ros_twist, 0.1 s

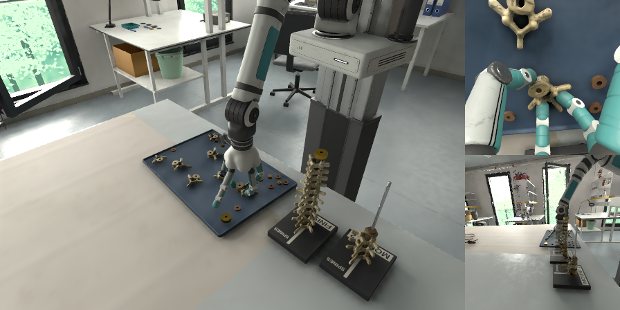R 580 172 22, 0 0 -100, -56 83 0, 38, tips 0 -26 147, 112 -36 129, 16 22 147, -16 22 147, -111 -36 131. Base. Camera 974 721 626, -45 -68 -59, -83 56 -2

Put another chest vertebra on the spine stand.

twist: {linear: {x: 0.000, y: 0.000, z: 0.000}, angular: {x: 0.00, y: 0.00, z: 0.00}}
gripper: {position: 0.019}
thumb: {thumb_x: 0.000, thumb_y: 0.015, thumb_z: -0.009}
index: {index_x: 0.000, index_y: 0.000, index_z: 0.000}
middle: {middle_x: -0.009, middle_y: -0.012, middle_z: -0.010}
ring: {ring_x: 0.003, ring_y: -0.007, ring_z: -0.009}
little: {little_x: 0.000, little_y: 0.000, little_z: 0.000}
cmd_vel: {linear: {x: 0.000, y: 0.000}, angular: {z: 0.00}}
